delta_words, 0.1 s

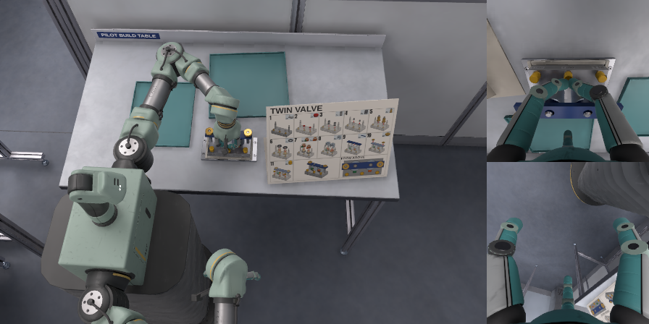R -59 1251 240, 0 100 0, 6 0 100, 142, tips 0 -82 147, 71 41 147, -71 41 147. L -78 1359 761, 0 100 0, -89 0 -45, 69, tips 0 8 149, 6 -3 148, -97 -56 127. Base. Camera 1436, -2 89 45, 100 2 0

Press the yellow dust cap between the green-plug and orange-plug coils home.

R left 2 L left 1 up 15 near 8 tipaway 8 tipright 1 open 1t500500497i501499499m499499500 B500500500
